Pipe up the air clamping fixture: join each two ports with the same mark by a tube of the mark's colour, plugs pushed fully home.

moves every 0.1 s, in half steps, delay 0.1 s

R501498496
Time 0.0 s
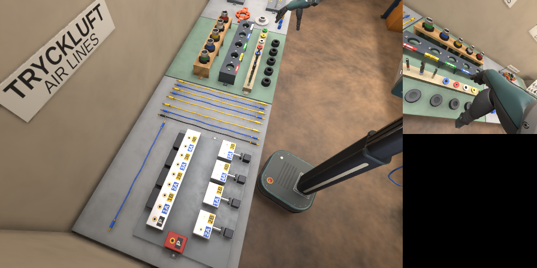C561 R616651497500600500417500556096t515488623i521606624m504606625r487607622l472604602e717586473

Rm500498500
Ri498500500m500481499r500489501l500498501
Ri496500500m500456485r500458494l502476507
Ri495500500m502446462r502437467l506446496
Rm502461457r503452448l507440467
Ri498500500m502484471l504464455
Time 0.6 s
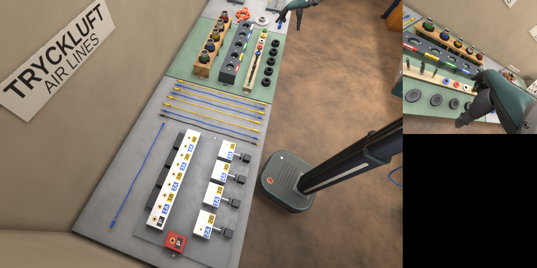C561 R616651497500600500417500556084t515488623i518605624m504570616r487574619l473587608e717586473

Rl501491467
Rm500499494l500501486
Rm500500495r500500495l501500495
R500494498l501501497
R500480498e500482500
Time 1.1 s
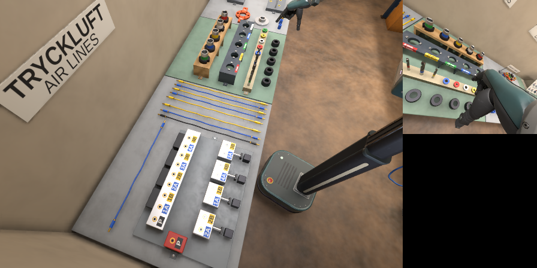C561 R616651497500600500417500556071t515488623i515605624m506543576r490540570l478538562e717586473

R500464498e500464500
R499458496e500458500
R501470494e500468500
R501484496
hold
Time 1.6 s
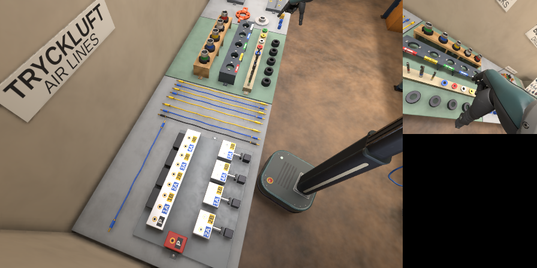C561 R616644497500600500417500556072t515488623i515606624m506543574r490540566l479539560e717579473

hold
hold
hold
hold
B502500504
B504500510
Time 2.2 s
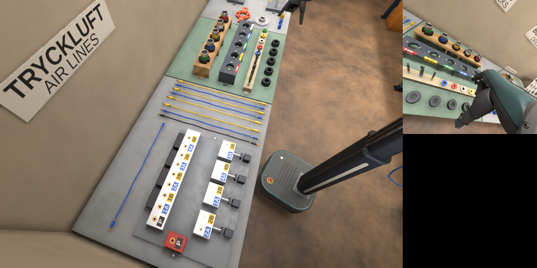C561 R616643497500600500417500556072t515488623i515606624m506543574r490540566l479539560e717578473

B508501519
B511501527
B515502534
B518502541
B521503548
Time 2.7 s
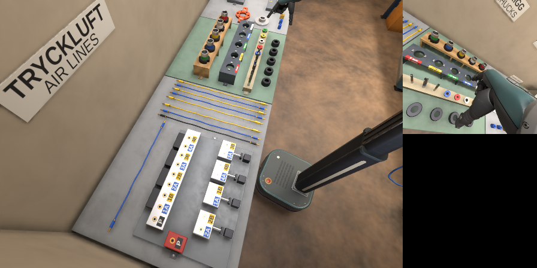C561 R599643494500600500413500549072t515488623i515606624m506543574r490540566l479539560e704578477

B523503554
B525503560
B527504566
B530504571
B532505575
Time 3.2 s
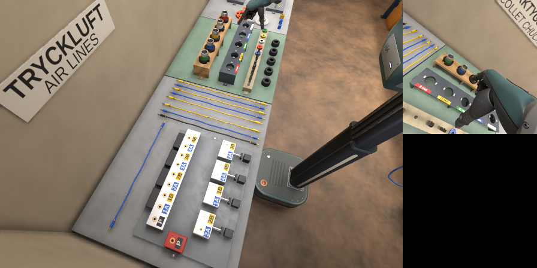C561 R559643479500600500404500529072t515488623i515606624m506543574r490540566l479539560e668578485

B533505579
B534506583
B536506585
B537506587
B537506588
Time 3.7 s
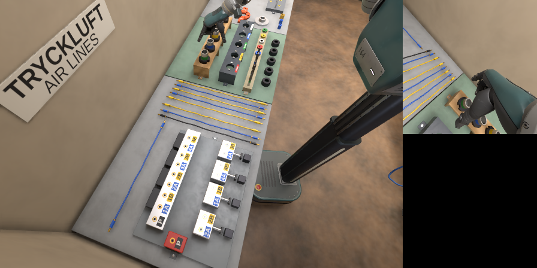C561 R511643446500600500400500500072t515488623i515606624m506543574r490540566l479539560e614578483

B537506589
B537506588
B536506587
B536506586
B535505584
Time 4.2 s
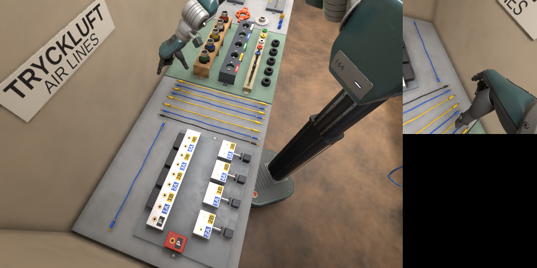C561 R471643396500600500405500469072t515488623i515606624m506543574r490540566l479539560e558578463

B534505581
B532505577
B530505572
B528504567
B526503562
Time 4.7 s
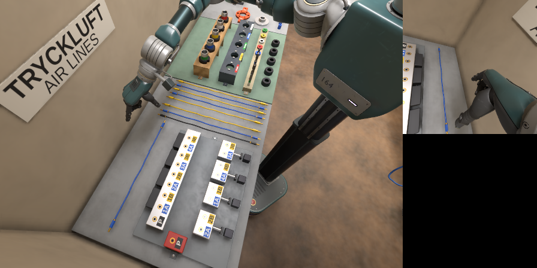C561 R451643343500600500417500444071t515488623i515606624m506543574r490540566l479539560e515578431

B524503557
B522502551
B519502544
B515502536
B512502529
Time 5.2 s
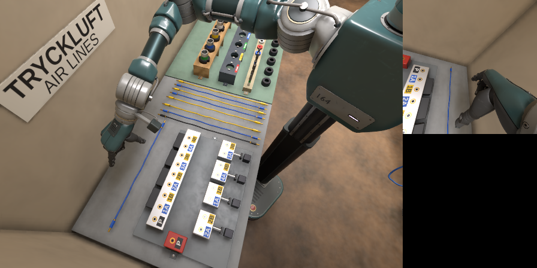C561 R446643305500600500429500430071t515488623i515606624m506543574r490540566l479539560e491578402

B509501521
B506500514
hold
hold
hold
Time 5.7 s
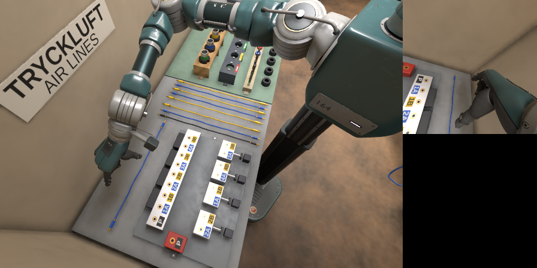C561 R446643294500600500433500426071t515488623i515606624m506543574r490540566l479539560e484578391

hold
hold
hold
hold
R508500497498500498500
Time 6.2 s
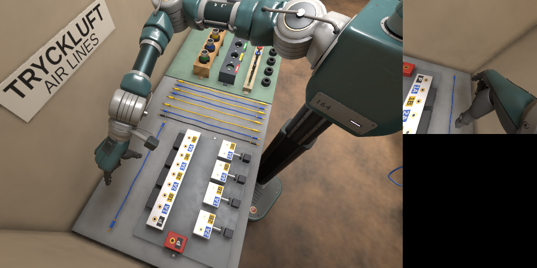C561 R446643294500600500433500426071t515488623i515606624m506543574r490540566l479539560e484578391

R515502492495500495500
R524504484490502489500
R533506475486502484500
R542508468481504480500
R549508461478504475500
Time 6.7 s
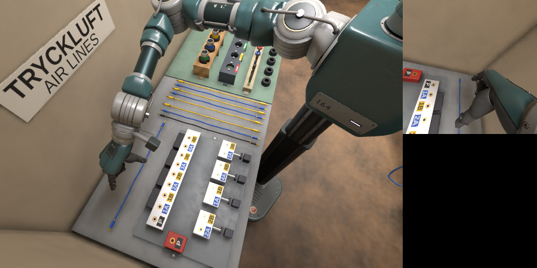C561 R451645290509599492432500426071t515488623i515606624m506543574r490540566l479539560e484579391

R556508456473506469500e501522494
R560506451471510464500e503530495
R566502450468512458500e503528495
R567494448463516453500e506528497
R565488448461520449500e508532499
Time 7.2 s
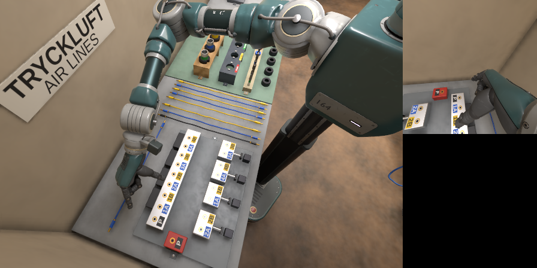C561 R465646278534589470428504431071t515488623i515606624m506543574r490540566l479539560e484584389

R563482449460524443500e510536499
R556476452459528437500e512538500
R543472458458532433500e514540502
R528470466458538429500e519544505
R511470476457544425500
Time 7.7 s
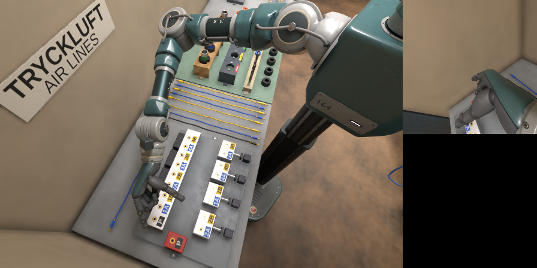C561 R480639263559540430419524446071t515488623i515606624m506543574r490540566l479539560e487594389

R493476491457550421500
R473484506458556417500e534550515
R456496520460562415500e541556520
R441510539459568411500e547556522
R430528560457574407500e556558522
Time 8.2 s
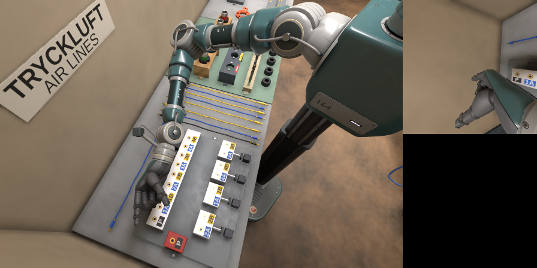C561 R471633263521475405431565468071t515488623i515606624m506543574r490540566l479539560e494605392

R428542577454578405500e564560523
R440552587456580403500e570564521
R456558589456576405500e575564516
R476564586457570407500e578562511
R493566582455566411500e584558506
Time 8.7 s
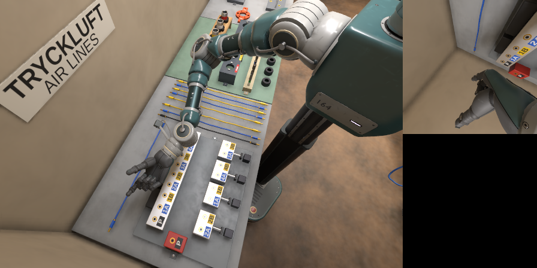C561 R452645285431463437481592467071t515488623i515606624m506543574r490540566l479539560e510620398

R511566577457562413500e587554504
R529566575458558415500e591550501
R544566571460554417500e593544503
R558562567461550421500e595536501
R569556563461548423500e597528501
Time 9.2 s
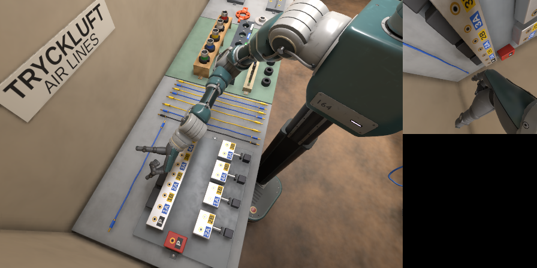C561 R456664307402518488521571433071t515488623i515606624m506543574r490540566l479539560e533633399

R579550562463546424500e597520502
R587540558466542428500e595512503
R591532558468540432500e594504505
R595524559468538434500e592496507
R597516561473538435500e588488508
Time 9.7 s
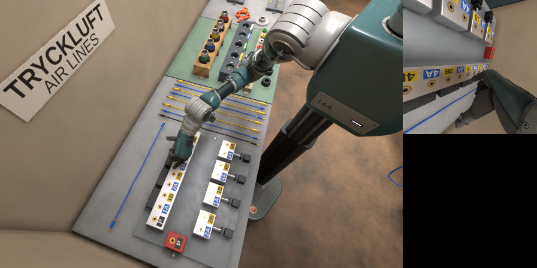C561 R479678324433574506523529407071t515488623i515606624m506543574r490540566l479539560e558638399

R598508565477536437500e582482511
R598500567481534438500e577474513
R599496569486534441500e571468518
R597488569490532443500e566462521
R595482570494530444500e557460520
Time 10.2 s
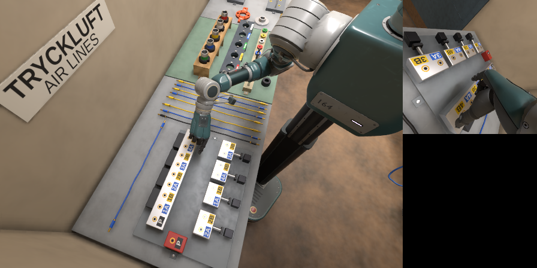C561 R506680341483599503501503400071t515488623i515606624m506543574r490540566l479539560e580632403

R588474566497526448500e551458521
R579472560500522456500e543458520
R568472551503520461500e535460517
R556472543503516465500e526466514
R545474534502514471500
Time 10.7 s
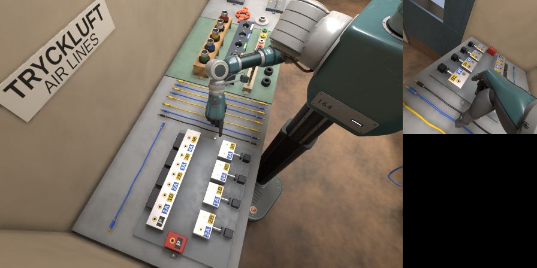C561 R528673357524597500480505402071t515488623i515606624m506543574r490540566l479539560e594621407

R536478525503510477500
R527482518502508484500
R518488510501506490500
R508494503501502494500
hold
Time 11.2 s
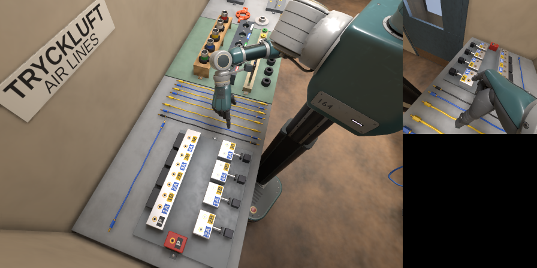C561 R536668363539592498474509404071t515488623i515606624m506543574r490540566l479539560e599615410

R500500498
hold
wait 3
R501500494
hold
hold
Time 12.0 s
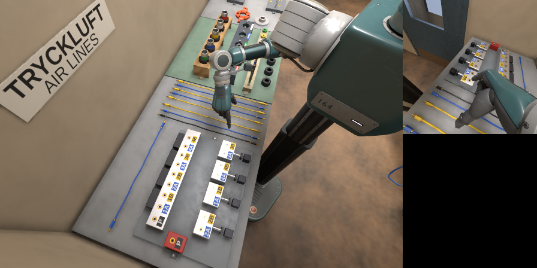C561 R537668363540592499474510404071t515488623i515606624m506543574r490540566l479539560e598615410

hold
R503506495t500505501i500496501
R509514493t500510502i500490502
R522530487t500512501i500488501
R536544483t500511499i500487495
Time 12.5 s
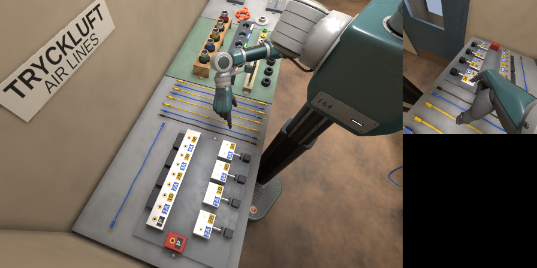C561 R538670362540592499474510404060t515495625i515598626m506543574r490540566l479539560e599615409

R551562477t500510494i500489491e537494477
R559576472t500511488i501489484e528476500
R562584469t501511484i501489487e518472510
R561582473t501510488i501490493e506476515
R555572474t501511493i501490498e510490501
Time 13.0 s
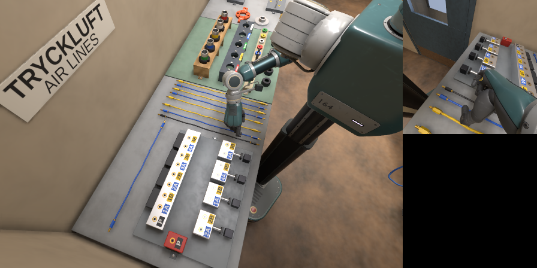C561 R552688356540592499474510404030t516514610i516576608m506543574r490540566l479539560e606612407

R547560477500502502500t500510498i501489500e506494499
R536544481t501510500i501495500e499494506
R527532488t501507500i501495500e495498507
R515520492
R507512493t499498499i500496499
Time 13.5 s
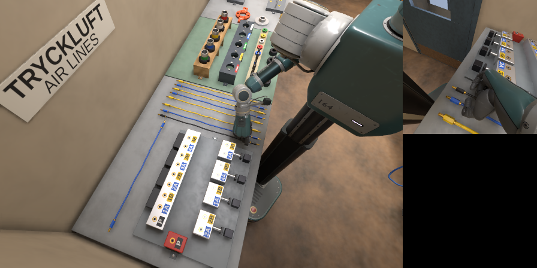C561 R562701352539592499474510404010t518529607i518565608m506543574r490540566l479539560e606610408

Rt500508495i502486493m500500498r500501498l500500498
Rt500501500i500499500m500500501r500501500l499500500
R502500498t501504499i501498499m500501500r499500500l500499500
Rt500498502i499507503m500500501r500500501l500500501
hold
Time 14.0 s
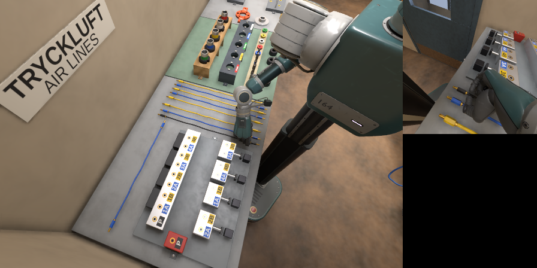C561 R562702352539592499473510404003t518533605i519558606m506544574r490540566l478539559e607610407

R499506494500502498500
R499512490500504498500
R498520488500506498500
R499522490500506498500
R499522492
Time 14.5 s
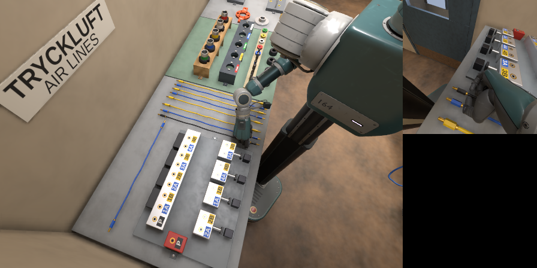C561 R562704351540592497471510405006t518531606i518563608m506543574r490540566l478539560e606612406

R499520494500502500500e487506506
R499516496e482500513
R500510498e482498515
R500508500e489500510
Ri499501502
